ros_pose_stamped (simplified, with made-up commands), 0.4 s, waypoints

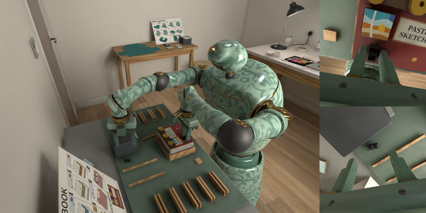R 688 -11 111, -1 1 -100, -92 38 1, 59. L 417 39 88, 0 0 -100, -1 -100 0, 23. Base. Camera 799 627 699, -33 -77 -54, -91 41 -2
right_pose: {position: {x: 0.6878, y: -0.0111, z: 0.1113}, orientation: {x: 0.555, y: -0.832, z: -0.006, w: 0.002}}
right_gripper: {position: 0.0589}
left_pose: {position: {x: 0.4171, y: 0.0388, z: 0.0877}, orientation: {x: -1.000, y: 0.004, z: -0.001, w: 0.000}}
left_gripper: {position: 0.0232}
base: {forward: 0.0000, left: 0.0000, turn_left: 0.000}

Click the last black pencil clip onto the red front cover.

right_pose: {position: {x: 0.6904, y: -0.0023, z: 0.0585}, orientation: {x: 0.555, y: -0.832, z: -0.005, w: 0.000}}
left_pose: {position: {x: 0.4247, y: 0.0577, z: 0.1087}, orientation: {x: -0.994, y: -0.106, z: -0.001, w: 0.000}}
left_gripper: {position: 0.0502}
base: {forward: 0.0000, left: 0.0001, turn_left: 0.001}
